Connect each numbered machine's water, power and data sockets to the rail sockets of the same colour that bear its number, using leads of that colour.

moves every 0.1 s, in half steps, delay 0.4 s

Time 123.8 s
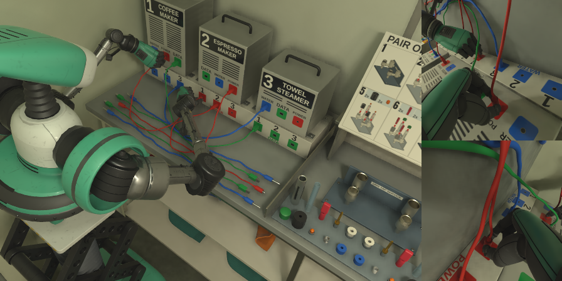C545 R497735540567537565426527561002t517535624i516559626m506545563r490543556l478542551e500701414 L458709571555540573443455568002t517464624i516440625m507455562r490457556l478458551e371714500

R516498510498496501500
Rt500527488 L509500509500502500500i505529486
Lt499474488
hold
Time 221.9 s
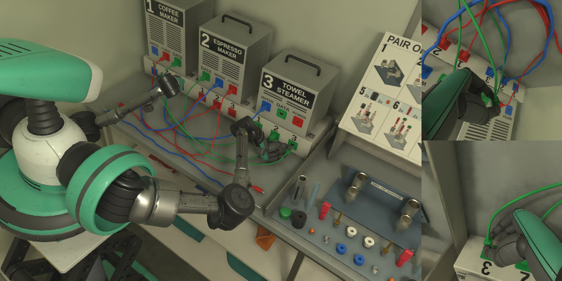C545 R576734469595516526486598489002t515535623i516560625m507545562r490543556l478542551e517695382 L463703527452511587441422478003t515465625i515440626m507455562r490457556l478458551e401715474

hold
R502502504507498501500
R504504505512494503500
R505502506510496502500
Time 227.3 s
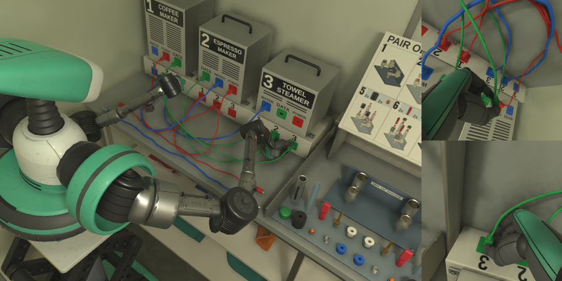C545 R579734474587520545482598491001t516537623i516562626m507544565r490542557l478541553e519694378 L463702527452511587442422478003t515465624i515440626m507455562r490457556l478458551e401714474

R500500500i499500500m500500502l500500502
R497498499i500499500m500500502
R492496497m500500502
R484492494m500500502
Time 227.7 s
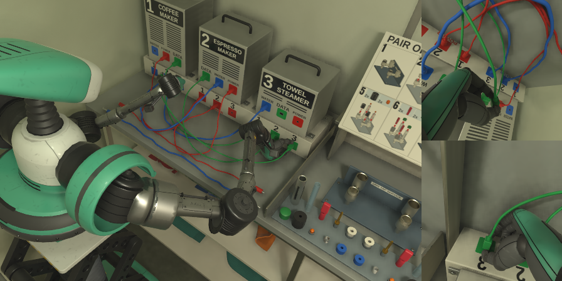C545 R578734474587521545482598491014t515526624i515567626m506544570r490540565l478540558e519694378 L463702527453511587442422478003t515465624i515440626m507455562r490457556l478458551e401714474

R473484486
R464474480502502499500
R458462472505504502500
R457456470509508505500
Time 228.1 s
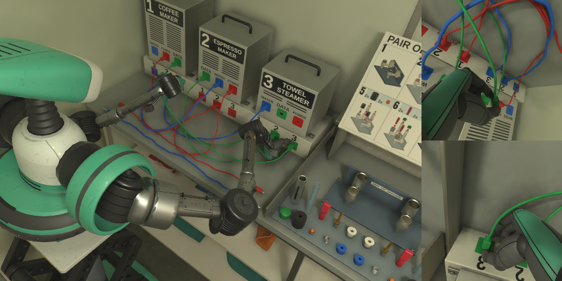C545 R577734473587521545482598491013t515527624i515567626m506543573r490541567l478540559e519694378 L463702527452511587442422478003t515465624i515440626m507455562r490457556l478458551e401715474

R460454468516512510500
R461456470522516514500
R464454471527520516500
R465456473528522517500
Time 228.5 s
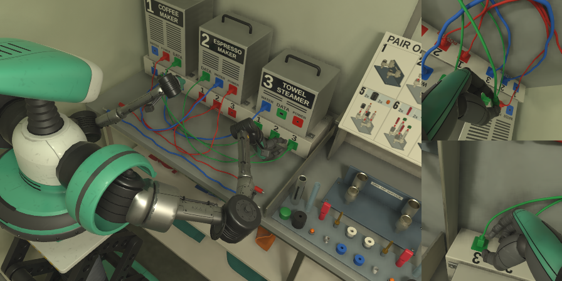C545 R569727469587520544481598493013t515527624i515567626m506543574r490541567l478540559e520693372 L463702527452511587442422478003t515465624i515440626m507455562r490457556l478458551e401715474

R467454472528522517500
R467456472528520517500
R467456472528520517500
R464458475528522517500
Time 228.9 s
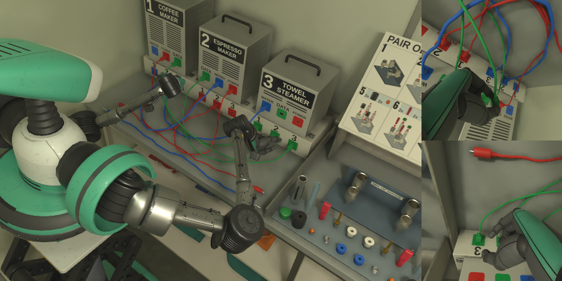C545 R561718462590522537472595512013t515527624i515567626m506543574r490541567l478540559e521691364 L463702527452511587442422478003t515465624i515440626m507455562r490457556l478458551e401714474

R461460483527522516500
R458468496527522516500
R455476513528522517500
R449484524528520517500
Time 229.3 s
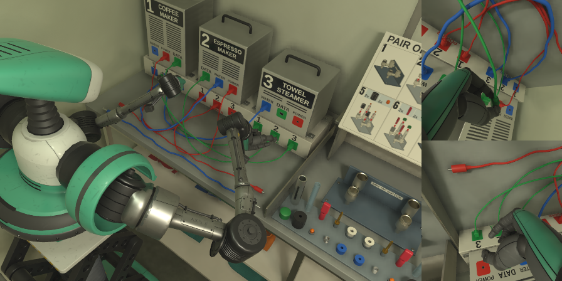C545 R555710456592527529464586535013t515527624i515567626m506543574r490541567l478540559e521689357 L463702527452511587442422478003t515465624i515440626m507455562r490457556l478458551e401714474

R446488530528520517500
R447490532529520515500e494522534
R447488532529522515500
R446488530528522517500
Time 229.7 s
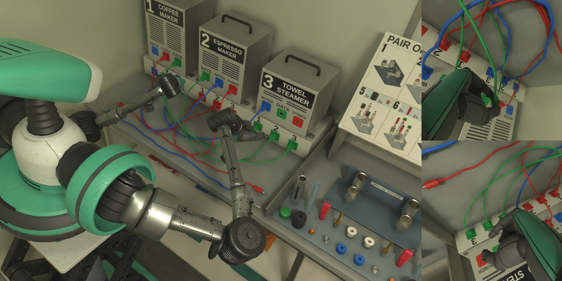C545 R546704456592533521461572558013t515527624i515567626m506543574r490541567l478540559e521690355 L463702527452511587442422478003t515465624i515440626m507455562r490457556l478458551e401714474

R444488531528520517500 Lt502491498
R446488530527520516500
R448488529527520516500
R455490526525516515500
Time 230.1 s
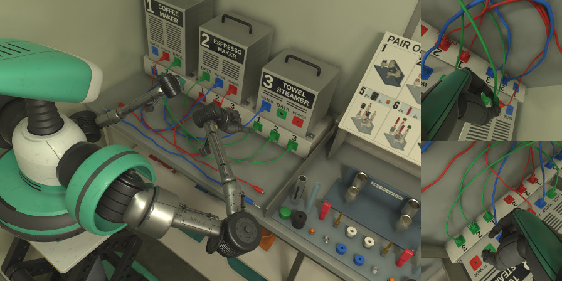C545 R535702462590540515464553576013t515527624i515567626m506543574r490541567l478540559e519695362 L463702527452511587442422478003t515465624i515440626m507455562r490457556l478458551e401715474

R467494520518512509500
R481496511512508506500
R491496504
hold
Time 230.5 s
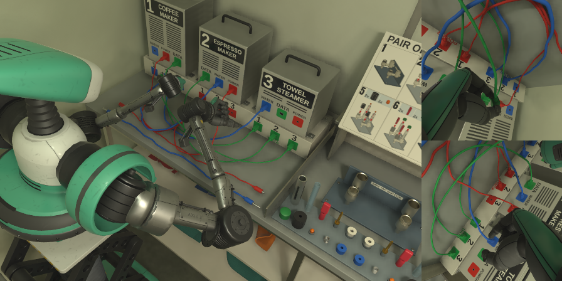C545 R523700468587549511470533590013t515527624i515567626m506543574r490541567l478540559e516701371 L463702527452511587442422478003t516465625i515440626m507455562r490457556l478458551e401715474

hold
hold
B500499500
B501493498
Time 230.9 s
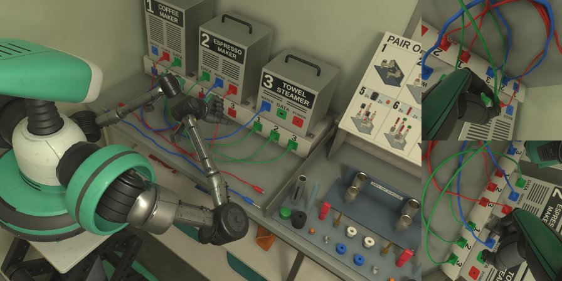C545 R520699470585551510474525593013t515527624i515567626m506543574r490541567l478540559e514703375 L463702527452511587442422478003t516465625i515440626m507455562r490457556l478458551e401715474

Lt500490497 B502484495
B503474492
B503466490
B504458487
B505451485
B506445483
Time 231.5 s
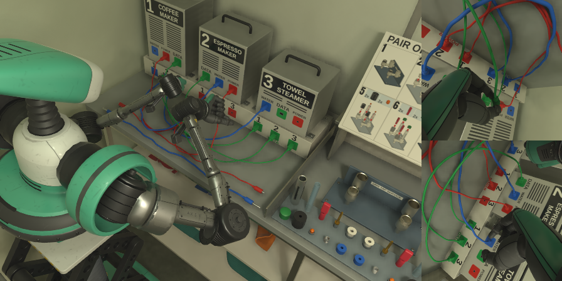C545 R522699469586551510474526593013t515527624i515567626m506543574r490541567l478540559e516703373 L465702526453511588442422478003t516465625i515440626m507455562r490457556l478458551e404715472

B506440482
B506437481
B506434480
B506433480
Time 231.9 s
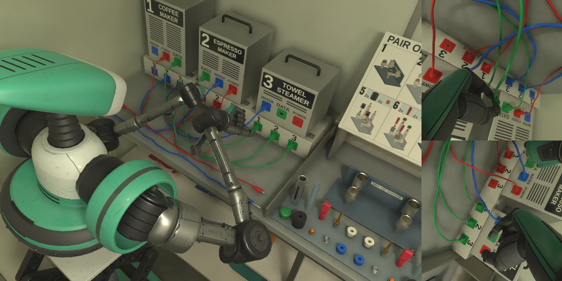C545 R539699455586551507478526594013t515527624i515567626m506543574r490541567l478540559e529703360 L484702514456511589441422480003t515465625i515440626m507455562r490457556l478458551e421715463

B506433480
B506435480
B506438481
B506442482
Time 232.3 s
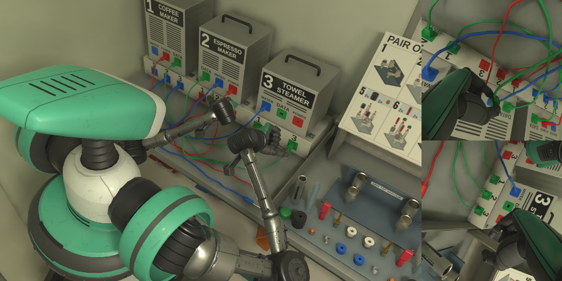C545 R563700434586551502483526595013t515527624i515567626m506543574r490541567l478540559e548703339 L512702495461511591440422484003t515465625i515440626m507455562r490457556l478458551e446715448

B505447484
B504453486
B504461488
B503469490
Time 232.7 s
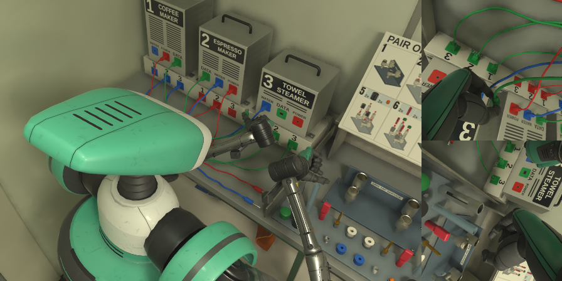C545 R588700409586551497488525596013t515527624i515567626m506543574r490541567l478540559e567703316 L540702473466510594439422487003t515465625i515440626m507455562r490457556l478458551e471715431

B503478493
B501487496
hold
hold
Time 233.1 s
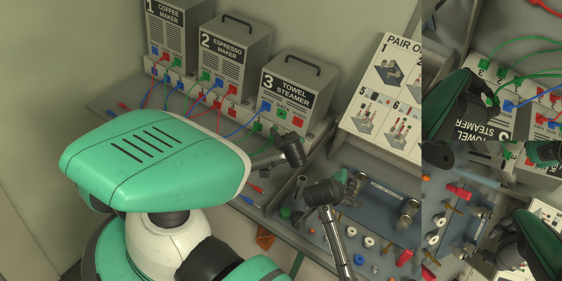C545 R605700390586551494492525596013t515527624i515567626m506543574r490541567l478540559e580703298 L560702456470510595439421489003t515465625i515440626m507455562r490457556l478458551e489715417

hold
hold
hold
hold
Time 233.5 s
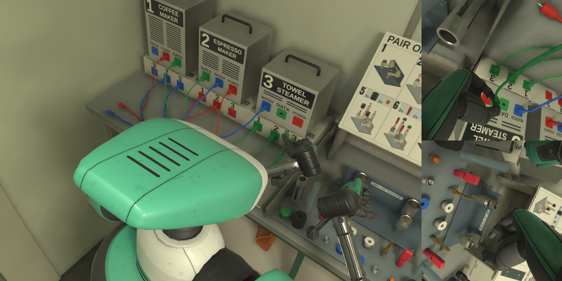C545 R610700384586551493493525597013t515527624i515567626m506543574r490541567l478540559e584703292 L566702451471510595439421490003t515465625i515440626m507455562r490457556l478458551e495715412

L494498505501502504500
L484496515500504510500
L471492527500508520500
L461490535499512528500
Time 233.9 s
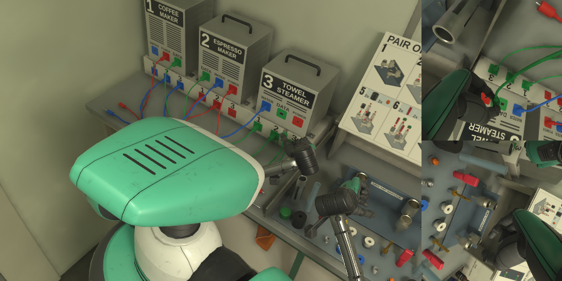C545 R610699385586551492493526596013t515527624i515567626m506543574r490541567l478540559e584703292 L565702452472511595439422490003t515465625i515440626m507455562r490457556l478458551e494715412

L458490540499512531500
L460492543498512534500
L471500545498514534500
L487512545498514534500
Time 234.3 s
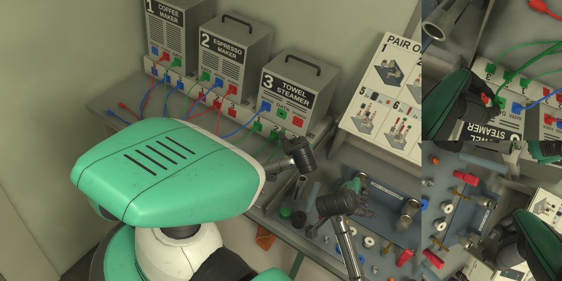C545 R610699384586551492493525596013t515527624i515567626m506543574r490541567l478540559e584703292 L563702454474508596444417492003t515465625i515440626m507455562r490457556l478458551e492715414

L504522545500512533500
L516524543500512533500
L524524542499512531500t501489497i502513496
L528522539499512528500t502487496i503514495
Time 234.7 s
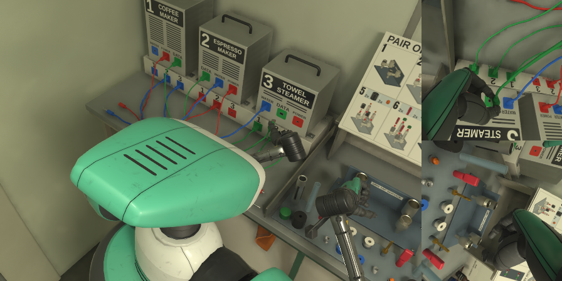C545 R610699384586551492493525596013t515527624i515567626m506543574r490541567l478540559e584703292 L555700463482504598465406497003t515465625i515440626m507455562r490457556l478458551e487714421

L529518538500510523500t502485495i503516494
L527516535499508518500t502483494i503518493
L521512527499506511500t502481493i503519493
L515508516t502480492i503520492
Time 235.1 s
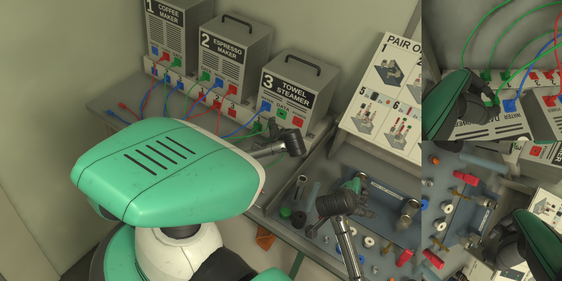C545 R610699384586551492493526596013t515527624i515567626m506543574r490541567l478540559e584703292 L558705472490501599487401499003t515465625i515440626m507455562r490457556l478458551e487711425

L508502507t502483494i502517493
Lt501490497i500512496
Lt502491498i501510497
hold
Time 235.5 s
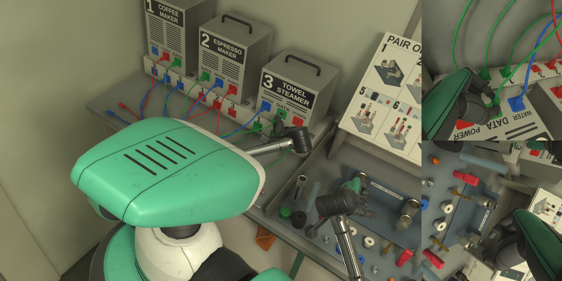C545 R610699385586551492493526596013t515527624i515567626m506543574r490541567l478540559e584703292 L564709479495500600501400500002t515465625i517441626m507455562r490457556l478458551e491707426

L498500501
L498500504499500498500
L498500507498502494500
L499500511497502492500
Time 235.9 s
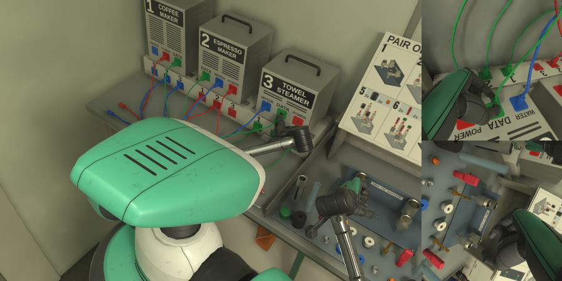C545 R610699384586551492493526596013t515527624i515567626m506543574r490541567l478540559e584703292 L565709480496500600501400500003t515465625i516440626m507455562r490457556l478458551e492706426

L504500512
L509498511
L510498510
L509498511500504500500t500490496i501511496
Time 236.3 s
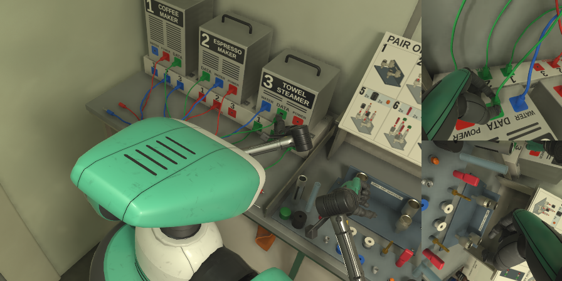C545 R610699384586551492493526596013t515527624i515567626m506543574r490541567l478540559e584703292 L565709481497501600500400501003t516465625i516440626m507455562r490457556l478458551e491706427

L505500514502512499500t499488496i501513496
L501502512502522499500t499486495i502515495
L496500508500530500500t500484494i503516494
L492498506500534500500t500482494i503518493
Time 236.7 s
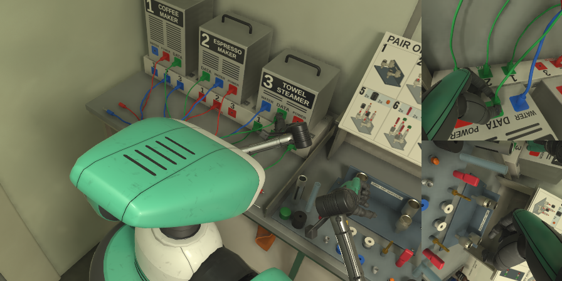C545 R610699384586551492493525596013t515527624i515567626m506543574r490541567l478540559e584703292 L566709483497502600498400502003t517465625i516440626m507455562r490457556l478458551e491706427

L494498505502534499500t500481493i503520492
L496500505503528500500
L499500506501516502500
hold
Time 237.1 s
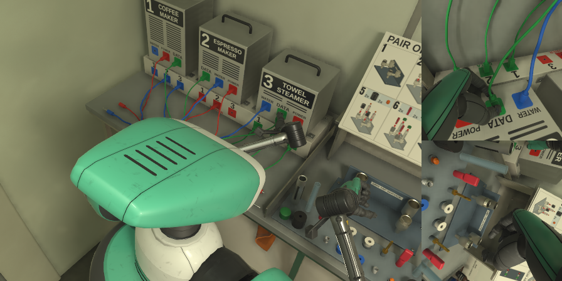C545 R610699384586551492493525596013t515527624i515567626m506543574r490541567l478540559e584703292 L567709484510502599497400502002t517465624i516441626m507455562r490457556l478458551e486708429

L502500503500502500500
hold
hold
hold
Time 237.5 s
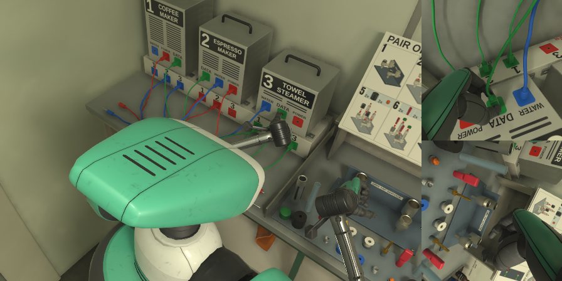C545 R609699384586551492493525596013t515527624i515567626m506543574r490541567l478540559e584703292 L566709484528501596498400502002t516465624i516441626m507455562r490457556l478458551e478710432

L503498508498506501500
L505496514497512502500t502473489i506527488
L508494517497510502500t502471487i506529486
L509496516497504502500t502470487
